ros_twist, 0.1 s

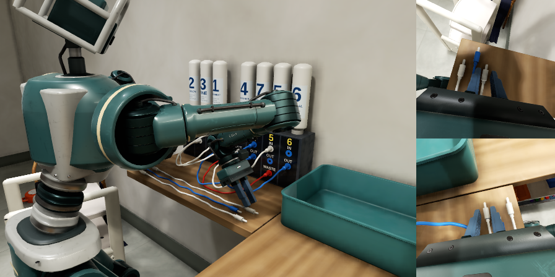R 391 -266 819, -1 -60 -80, -100 0 1, 22. L 393 210 820, 0 60 -80, 100 0 0, 22. Base. Camera -291 -739 1273, 69 66 -29, 69 -73 -1

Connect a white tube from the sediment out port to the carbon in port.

right_twist: {linear: {x: 0.002, y: 0.003, z: -0.003}, angular: {x: 0.00, y: 0.00, z: 0.00}}
right_gripper: {position: 0.022}
left_twist: {linear: {x: -0.001, y: -0.007, z: 0.000}, angular: {x: 0.00, y: 0.00, z: 0.00}}
left_gripper: {position: 0.022}
cmd_vel: {linear: {x: 0.000, y: 0.000}, angular: {z: 0.00}}
